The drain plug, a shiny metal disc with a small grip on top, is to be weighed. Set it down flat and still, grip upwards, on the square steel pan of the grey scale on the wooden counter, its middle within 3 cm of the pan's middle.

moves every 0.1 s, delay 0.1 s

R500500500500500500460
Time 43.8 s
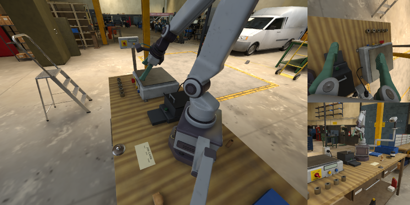C538 R484559389448578534507464593100

R495502497498498500500
R487506492496496500500
R479512486493493499500
R474517481491491499500
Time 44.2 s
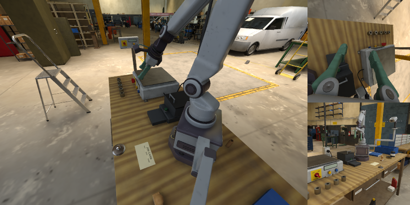C538 R479561386447581527501469595060

R471522476490488500500
R471526471489487501500
R472529469488486502500
R476530469489487502500
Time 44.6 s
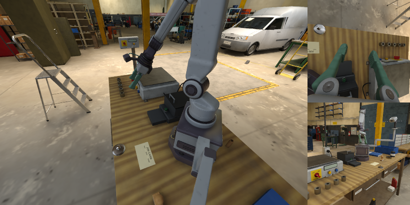C538 R467573374445583503483485597060

R479532468490487503500
R482535466490487504500
R484537464491487505500
R487539463492487505500
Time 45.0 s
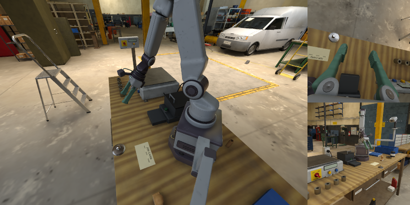C538 R459588359443580481465498594060

R490540463492487505500
R493540462493487506500
R495540462494487506500
R497539462495488506500
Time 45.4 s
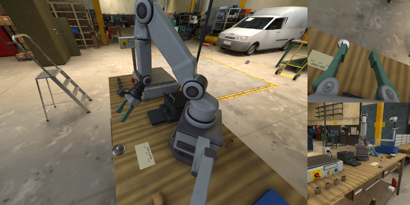C538 R456606343443573462448504585060

R499536464496489507500
R500530469498491506500
R501523476500493505500
R501515483501495504500
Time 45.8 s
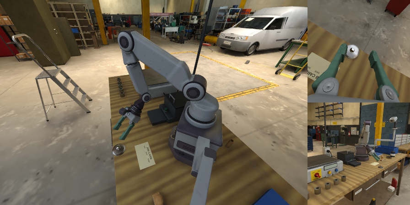C538 R456619329443567451436502577060

R501509489501497502500
R500505495
R500501499500499500500
hold
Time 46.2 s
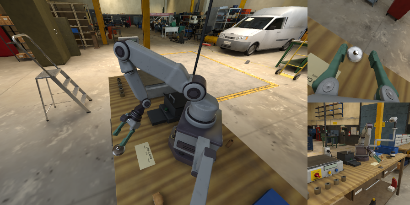C538 R456621326444566450433500575060

hold
R497508498
R494517495
R493522494
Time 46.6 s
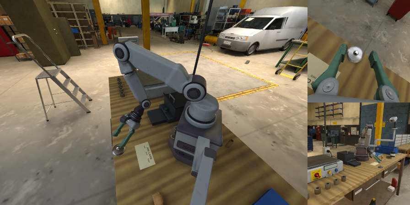C538 R455625325444566450433500575060

R494523494
R496520496
R498514498500500500460
R499508500500500500460
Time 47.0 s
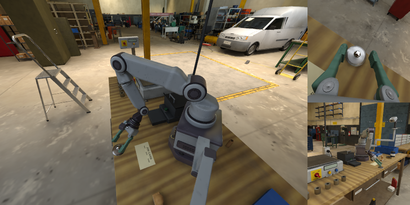C538 R453633323444566450433500575059

R499504500500500500460
R500501500500500500469
hold
hold
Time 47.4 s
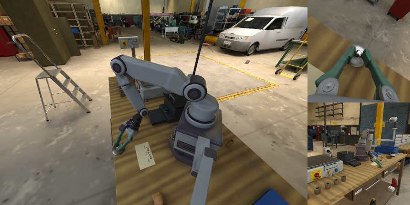C538 R453634323444566450433500575019

hold
R500500500500500500496
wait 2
R497493501500503500500
R493485503500505500500
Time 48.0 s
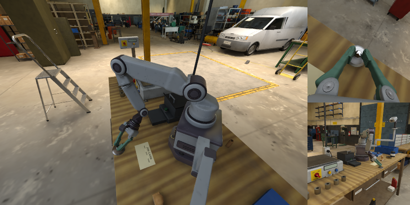C538 R453634324444566450434500575019

R491476509500508500500
R492470516500510500500
R495467528500512500500
R500467537500513500500
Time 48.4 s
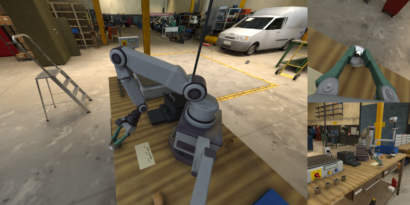C538 R450623329438566458444500583019

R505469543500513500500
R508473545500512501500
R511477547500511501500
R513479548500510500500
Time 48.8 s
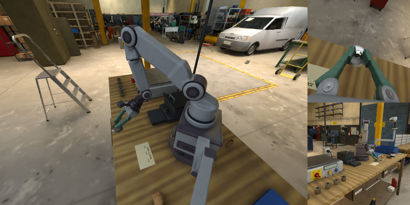C538 R452610348430565470461500592019

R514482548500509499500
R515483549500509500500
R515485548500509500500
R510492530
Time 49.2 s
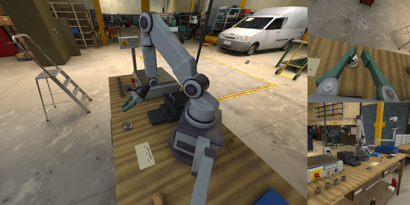C538 R458602369427565480474500596015

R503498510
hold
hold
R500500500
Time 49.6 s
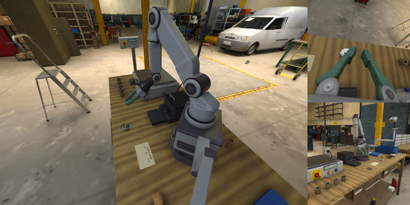C538 R459601374427566482477500597015

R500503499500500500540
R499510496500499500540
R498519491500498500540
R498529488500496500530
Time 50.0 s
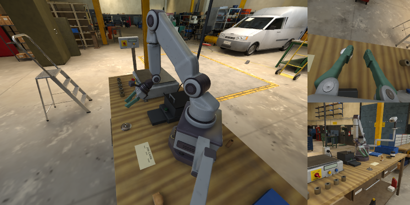C538 R459605372427566481475500597050

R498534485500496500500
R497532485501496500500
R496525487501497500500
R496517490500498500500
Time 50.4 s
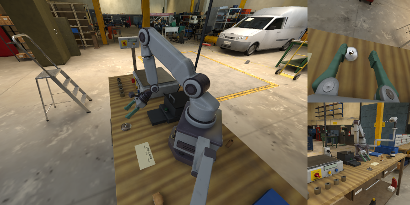C538 R458618366428566477469500595060

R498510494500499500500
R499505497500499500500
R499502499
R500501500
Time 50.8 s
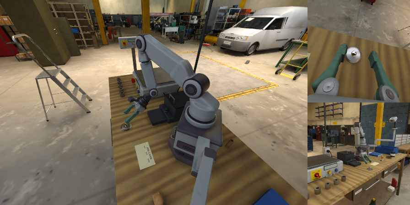C538 R457621364428566476468500595060

hold
hold
R497508497
R495518494
R494524493
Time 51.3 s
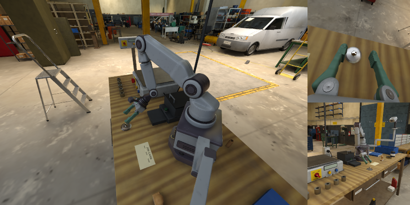C538 R456625363428566476468500595060

R495525493
R496521495
R498515497500500500460
R500509499500500500460
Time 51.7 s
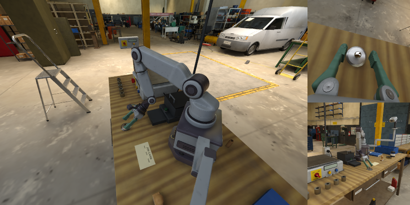C538 R454633361428565476468500595060

R500504500500500500460
R500501501500500500471
hold
R500500500
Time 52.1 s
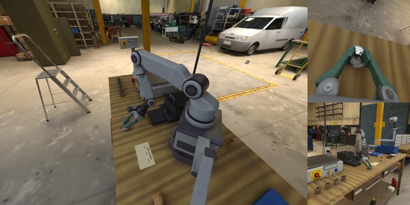C538 R454635361428565476468500595019

hold
R500500500500500499496
hold
hold
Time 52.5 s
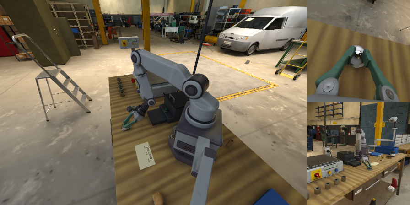C538 R454635361429566476468500595019

R500492501500503500500
R501484503500506500500
R502475508500509501500
R505469515500511501500
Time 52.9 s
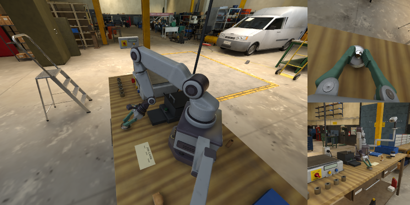C538 R455629363427566482476500597019

R508464526500513500500
R511464535500514500500
R513466541500514500500
R514470543500514500500
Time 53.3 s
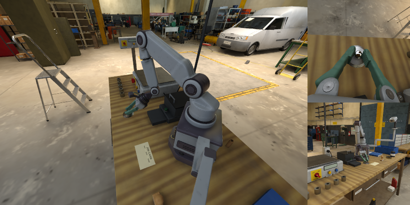C538 R459614377425566497496500600019

R515474545500513500500
R516477547500512500500
R516479549500512500500
R516481549501512500500
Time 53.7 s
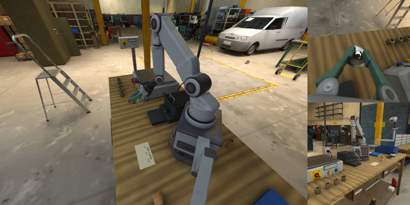C538 R466603397425566511514500599019

R517483549501511500500
R518484549500511500500
R518486550500511500500
R517487550500511500500
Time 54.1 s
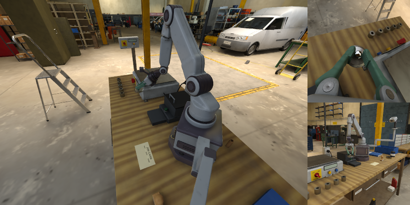C538 R473596418428566523530500595019

R517489551500511500500
R518490551501511500500
R518492550501511500500
R518493550500512500500
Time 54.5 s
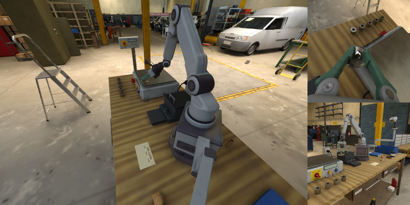C538 R480592441433566534545500589019

R518495551500512500500
R518496552500513500500
R518499552500513500500
R518501552501514500500
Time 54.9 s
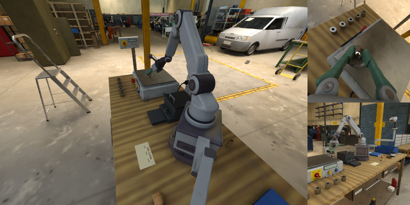C538 R487591464440566546561501579019

R518504551501515500500
R518508549500517500500
R516512544500517500500
R513515537500517500500
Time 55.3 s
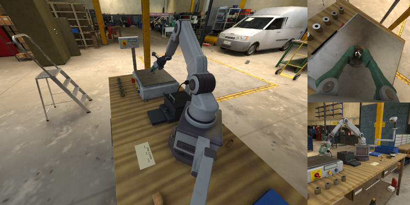C538 R495594484453566559578500563019

R509516527501515500500
R505514516501512500500
R502511508500508500500
R501508504500505500500
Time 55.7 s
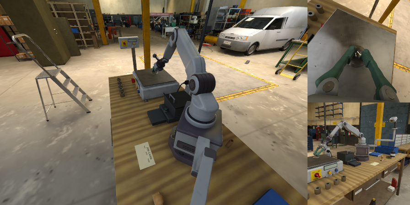C538 R498600493464565566588500547019

hold
hold
hold
R500501500
R500503500
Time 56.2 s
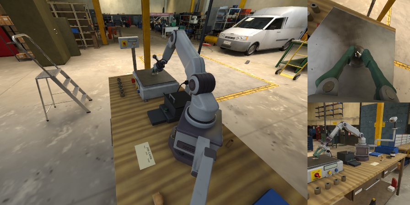C538 R498601493465565567589500546019

R500505500
R500505500
R500505500
R500505500
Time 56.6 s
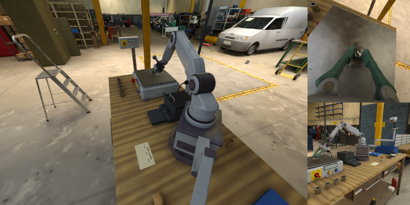C538 R498603493465565567589500546019

R500505500
R500505500
R500505500
R500500500
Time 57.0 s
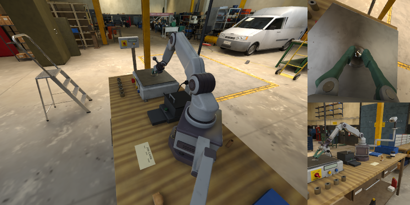C538 R498605493465565567589500546019

hold
hold
hold
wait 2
R500500500500500500526
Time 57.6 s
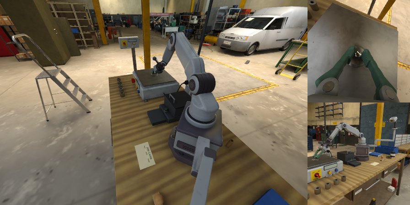C538 R498604493465565567589500546019

hold
hold
hold
R500498499500501500530
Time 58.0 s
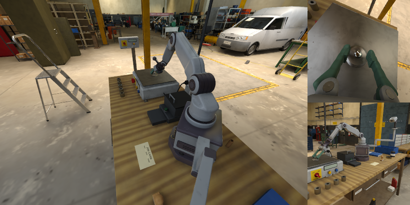C538 R498605493465565567589500546045

R501492498
R502486496499500499500
R504480491498499499500
R506474487498500499500
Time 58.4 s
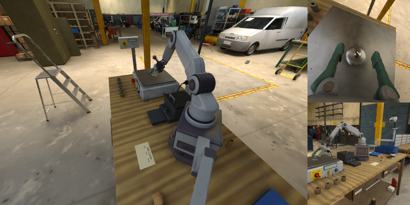C538 R498600492466566567589500546075

R509470482498500499500
R510470478498500499500
R510474477498500499500
R509479479
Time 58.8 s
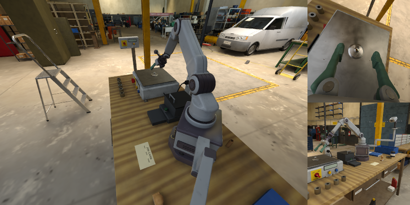C538 R502587484467568565589500545075

R508484483
R506489488499500500500
R503495494
R501499498
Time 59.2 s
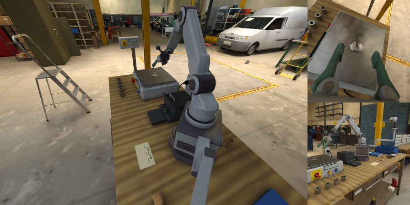C538 R506581478467569565589500545075

hold
hold
hold
hold
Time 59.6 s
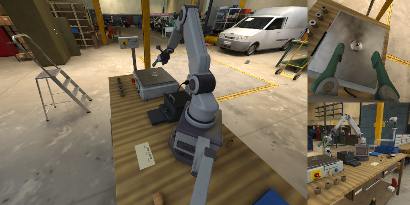C538 R506581477467569564589500545075

hold
hold
hold
hold
